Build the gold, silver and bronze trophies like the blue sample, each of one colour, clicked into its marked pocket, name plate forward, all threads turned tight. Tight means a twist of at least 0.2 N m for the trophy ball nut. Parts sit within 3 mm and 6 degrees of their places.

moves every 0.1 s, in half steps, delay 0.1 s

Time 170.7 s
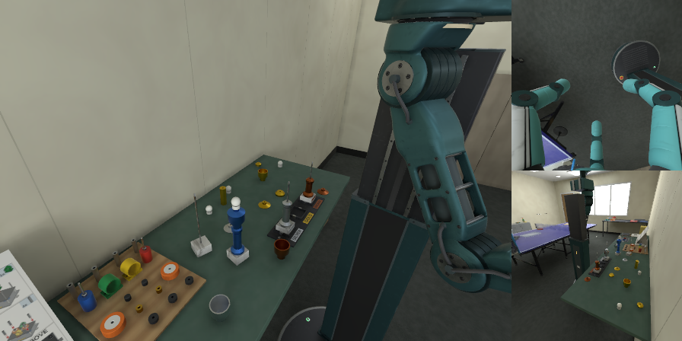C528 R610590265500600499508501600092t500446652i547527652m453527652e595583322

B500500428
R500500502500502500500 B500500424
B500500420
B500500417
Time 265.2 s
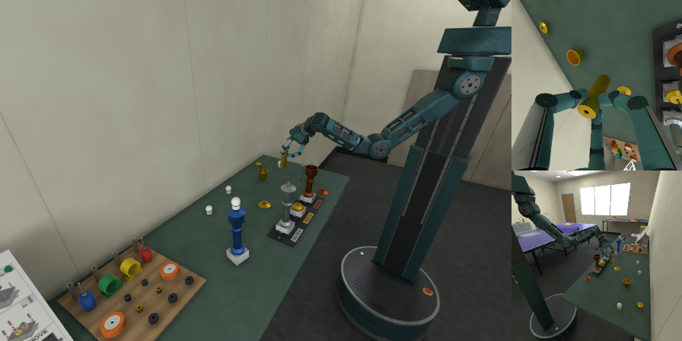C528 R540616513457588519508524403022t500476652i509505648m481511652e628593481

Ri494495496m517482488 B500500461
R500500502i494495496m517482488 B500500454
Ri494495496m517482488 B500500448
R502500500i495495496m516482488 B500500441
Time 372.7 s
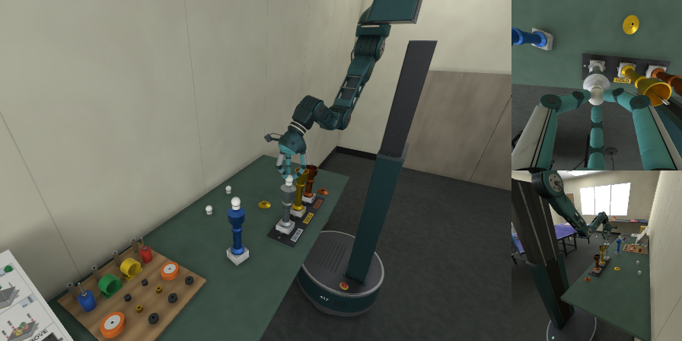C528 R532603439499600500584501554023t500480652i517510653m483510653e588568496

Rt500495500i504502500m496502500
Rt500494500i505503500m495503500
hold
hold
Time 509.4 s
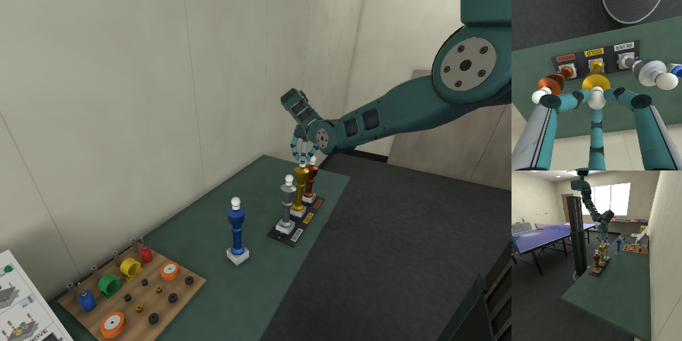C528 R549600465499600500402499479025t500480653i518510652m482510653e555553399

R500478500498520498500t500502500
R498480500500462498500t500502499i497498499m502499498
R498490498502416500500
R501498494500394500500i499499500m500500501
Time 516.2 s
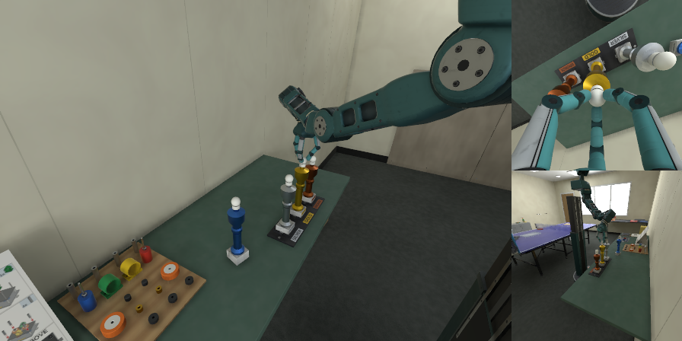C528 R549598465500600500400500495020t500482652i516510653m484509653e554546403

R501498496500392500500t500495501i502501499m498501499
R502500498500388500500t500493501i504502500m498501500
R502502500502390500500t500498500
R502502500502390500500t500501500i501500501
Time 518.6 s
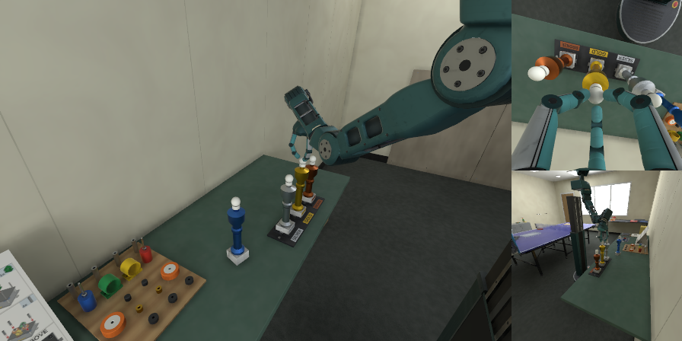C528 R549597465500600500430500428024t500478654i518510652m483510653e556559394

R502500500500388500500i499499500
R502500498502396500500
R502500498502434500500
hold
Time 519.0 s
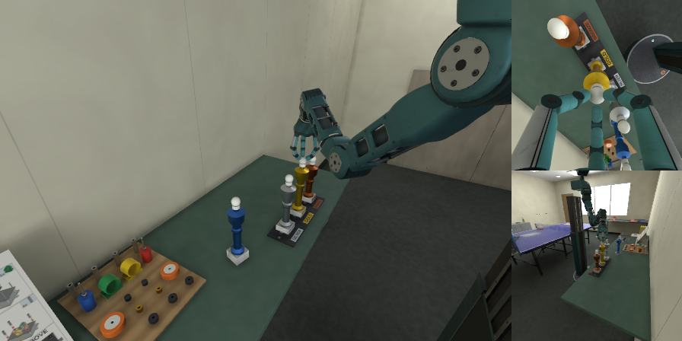C528 R549597465500600500498500400023t500480653i517510652m483510653e563566389

R500500502500496500500
hold
hold
R500514498
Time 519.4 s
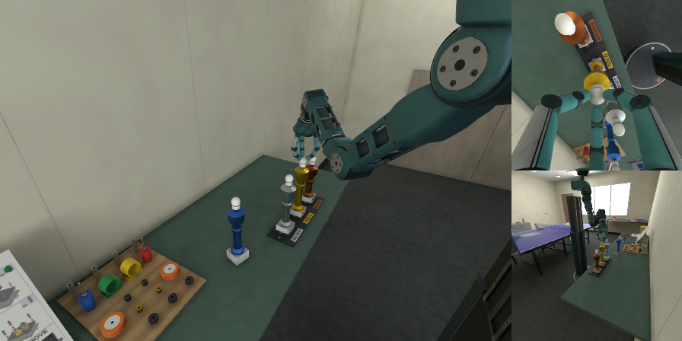C528 R549597465500600500503500400023t500480653i517510652m483510653e564567389

R500526498500508500500
R500522498498544500500
R500510500498586502500
R500506500500608500500t500502499i498499500m501499499
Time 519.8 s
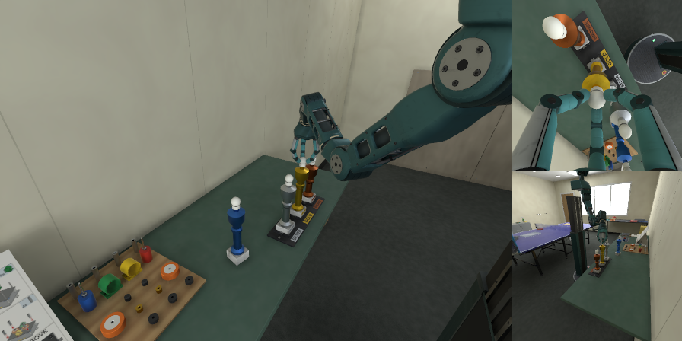C528 R549600465500600500483500401025t500479653i518510653m482510653e563567388

R498506500500612498500t500504499
R498506500498614498500t500504498i497498499m502499498
R500504500498614500500t500505498i496498499m503498499
R498504500500614500500t500506498i495497498m504498499
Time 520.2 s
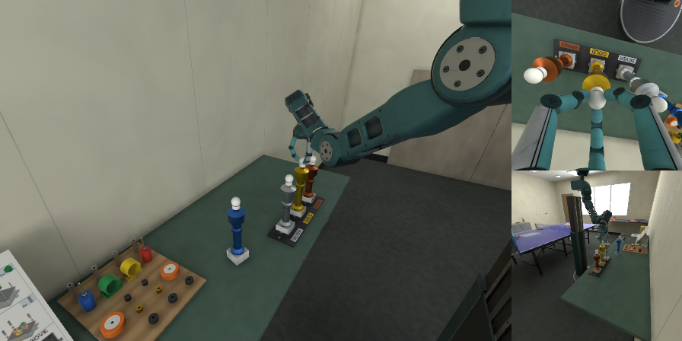C528 R549601465499600500417499444025t500480653i518510653m482510652e557560394

R498502500500606498500
R498490500498568498500
R500478500498520500500
R498480500500460500500
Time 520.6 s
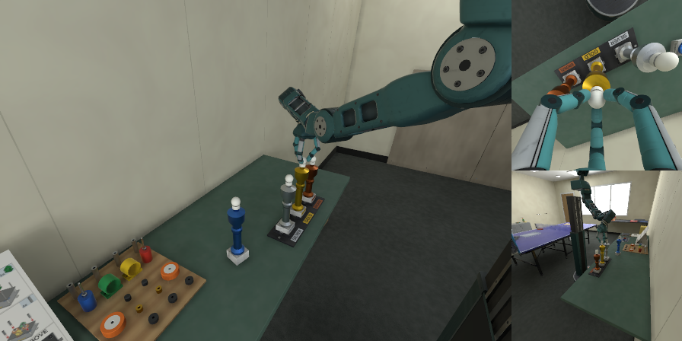C528 R549600465500600500400500499023t500481653i517510653m483510652e554546403

R498490498500416500500t500499500i500500499m499500500
R501498496500394500500t500494502i502501501
R500500498500388500500t500491502
R502500500500388500500t500497501
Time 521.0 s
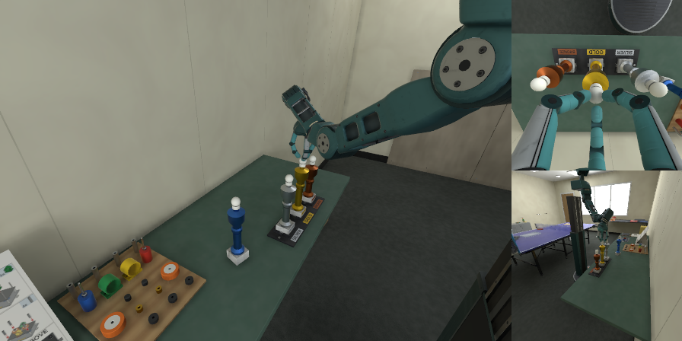C528 R549597465499600500417499444022t500480653i516510652m484509652e555556397

R502502500500388500500t500501500
R502500500502390500500t500504499
R502502498502396500500
R502514498502434500500
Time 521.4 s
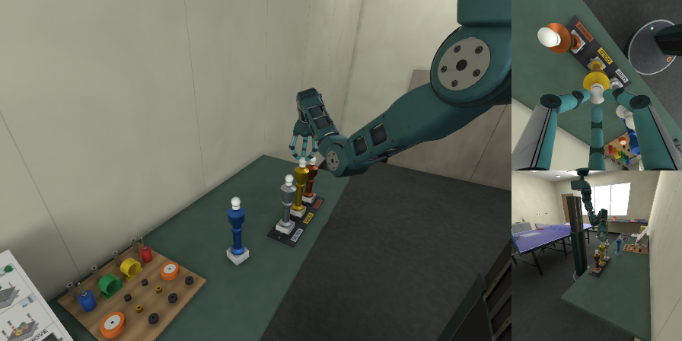C528 R549597465500600500483500401023t500479653i517510653m483510652e562565390

R500526498500482500500
R500522500500540500500
R498512500498586500500i499500499
R498506500498608500500m501499501
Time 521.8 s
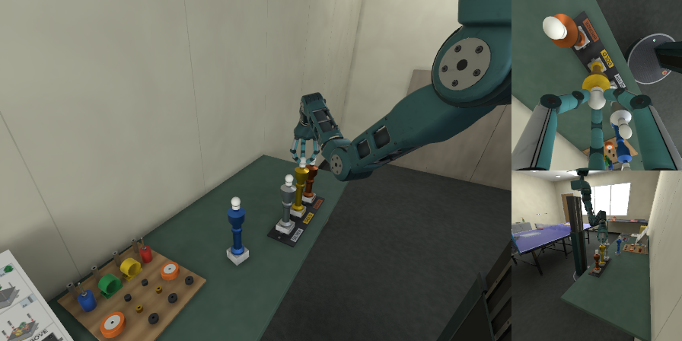C528 R549601465500600500483500401025t500479653i518511653m482510652e564567388

R498504500500614500500t500503500i497498498m503499501
R500504500500614498500t500504499i495497497m504498500
R500504500498614498500t500505499i494496497m505497499
R498504500498614498500t500505498i493496497m505497497
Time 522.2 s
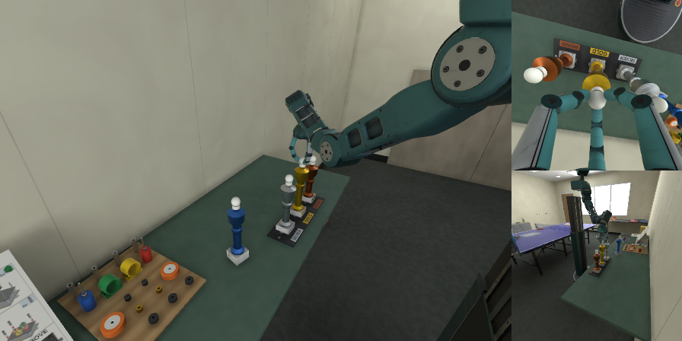C528 R549601465499600500418500443025t500480653i518511652m482510654e557560394

R498502498498608498500
R500488498498570498500
R500476498500522498500
R498478500500462500500t500501499i499500500m501499499
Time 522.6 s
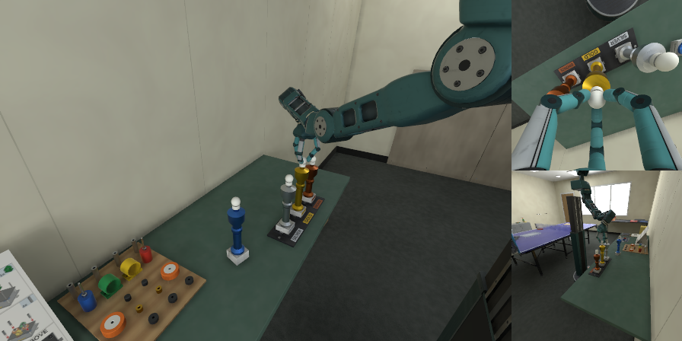C528 R549599465500600500400500499021t500481652i517510652m484509652e554547403

R498490498500416500500t500499500i500500501
R501498496500392500500t500496501i502501502m498501501
R502500498500388500500t500498501
R504500501500388500500
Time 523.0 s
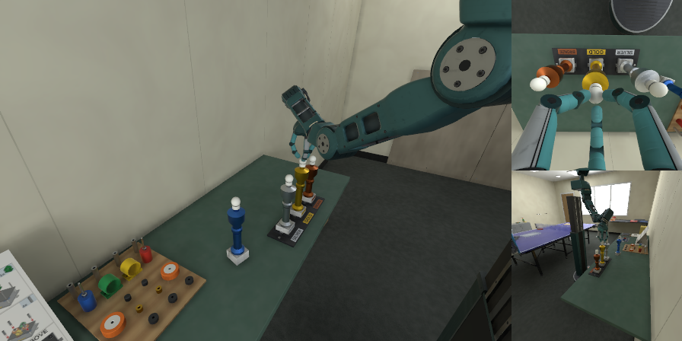C528 R548597465500600500417500444023t500480652i517510653m484509652e555556397

R502502500500390500500t500501500
R502500500500390500500
R502502498502396500500
R502514498502434500500
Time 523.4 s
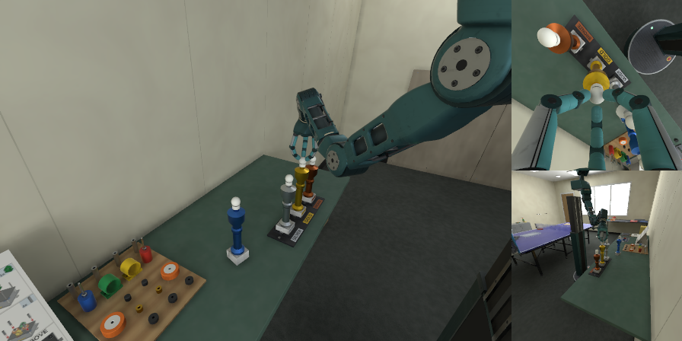C528 R549597465500600499483499402023t500480653i517510653m483510653e562565390

R500526498500482500500i500500499
R500520500500540500500
R498512500498584500500
R498508500498608500500t500502499
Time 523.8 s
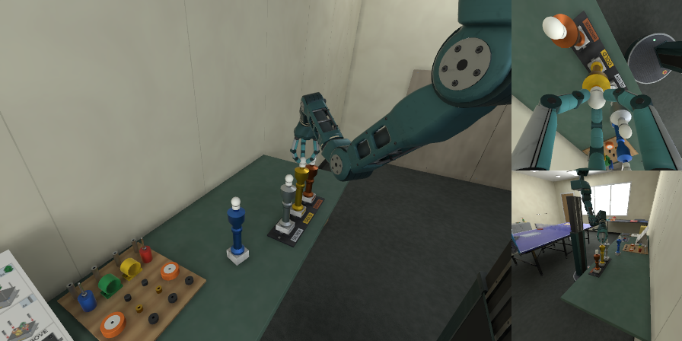C528 R549600465500600500483500401025t500479653i518510652m482510653e564567388

R498506500500614500500t500503499i498499500m502499499
R498504500500614498500t500504498i497498499m503498498
R498504500498614498500t500505498i496497499m504498498
R498504500498614498500i495497499m505497498
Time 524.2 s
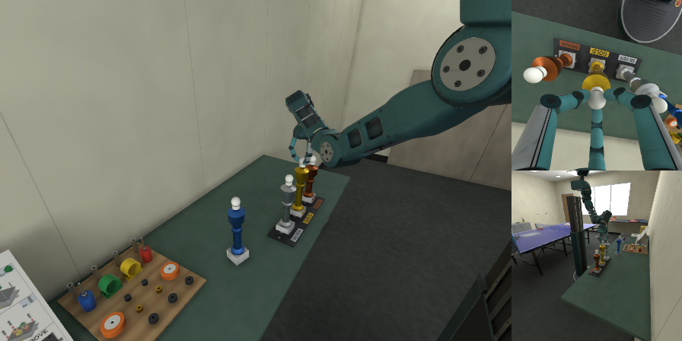C528 R549601465499600500418500443025t500480652i518511653m482510652e557560394

R500500500498608498500
R500488500500570498500
R500478500500522498500
R498480500500462500500
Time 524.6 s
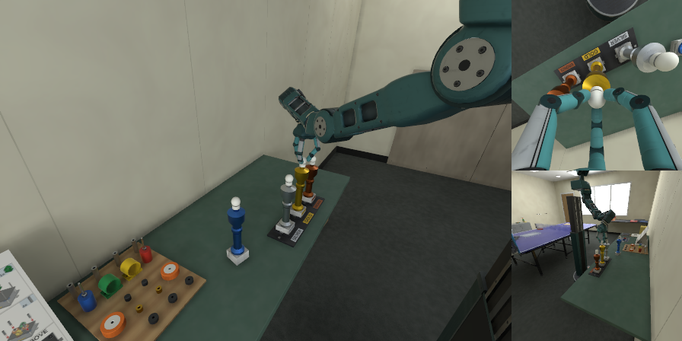C528 R549600465500600500400500499023t500480652i518510653m483510652e554547403

R498488498500416500500t500499501i499500499m499501501
R501498496500392500500t500496502i501501498
R502500498500388500500t500495502i503501499
R504500501500390500500t500499500i502501500
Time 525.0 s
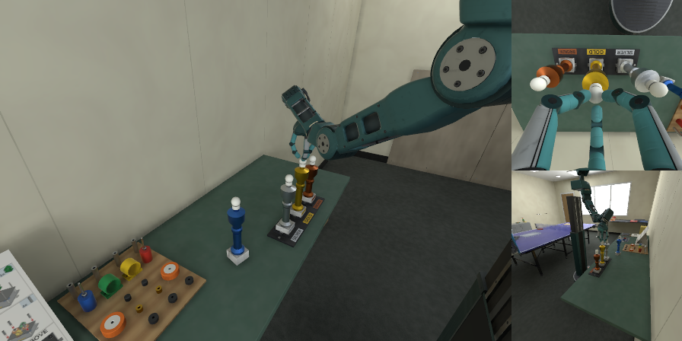C528 R548597465500600500417500444022t500480653i516509651m484509652e555556397

R502502500500388500500
R502502500500388500500i500500501
R502500498502396500500t500501500
R502498500502434500500
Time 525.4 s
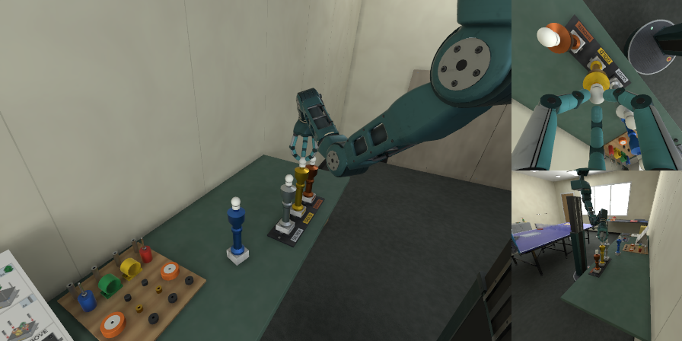C528 R549598465500600500492500400023t500480653i517510652m483510653e563566389

R500500500502474500500
R500500500500496500500
hold
R500502500
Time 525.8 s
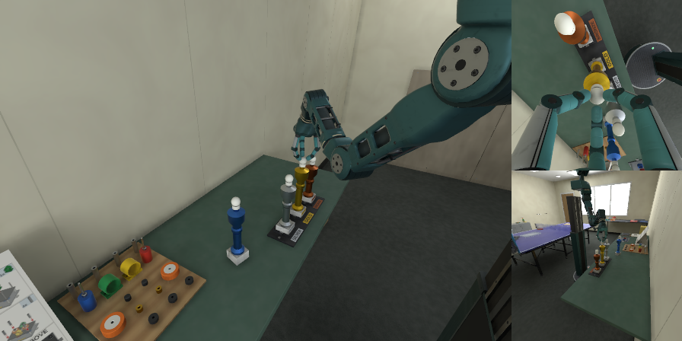C528 R549598465500600500503500400023t500480653i517510652m483510653e564567389

R500514500
R500524498500508500500
R500520498500544500500
R498512498500584500500m501500499
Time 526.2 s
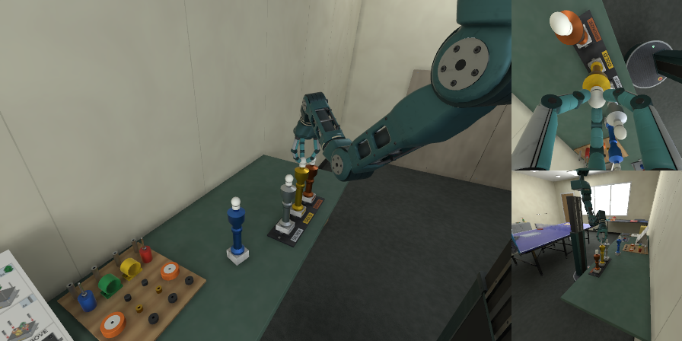C528 R549600465500600500498500400024t500480653i518510652m482510653e564567388

R498508500498608500500t500502499i499499501m502499499
R498506500498614500500m503498498
R500506500498614500500t500504498i497498500
R500504500498612498500t500505498i496498499m504498499
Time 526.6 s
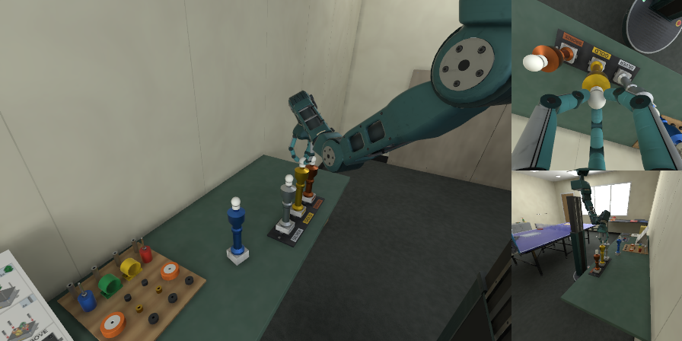C528 R549601465499600500430499428025t500479653i518511654m482510652e559563392

R498504500498612498500t500505498i495497498
R498502500500606498500
R500490498500570498500
R500478498498522500500
